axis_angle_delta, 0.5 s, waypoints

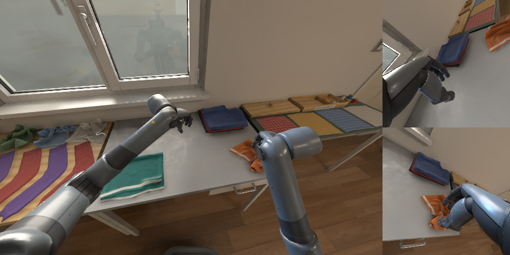R 468 -284 950, 7 -1 -100, 96 -26 7, 34, tips 17 21 123, 26 72 125, 6 72 125, -15 72 121. L 624 34 941, 7 -5 -100, -82 57 -8, 39, tips 17 -19 123, 26 -75 125, 6 -75 124, -15 -75 121. Base. Head 0 42. Camera 135 0 1383, 74 0 -67, 0 -100 0

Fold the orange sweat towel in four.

right position: -0.1 -0.1 0.0; thumb: 0.0 0.0 0.0; index: 0.0 0.0 0.0; middle: 0.0 0.0 0.0; ring: 0.0 0.0 0.0
left position: -0.1 0.0 0.1; rotation: 0.29 -0.96 -0.03 0.1; gripper: 4.0; thumb: 0.0 0.0 0.0; index: 0.0 0.0 0.0; middle: 0.0 0.0 0.0; ring: 0.0 0.0 0.0
base: 5.0 -0.6 -14.3
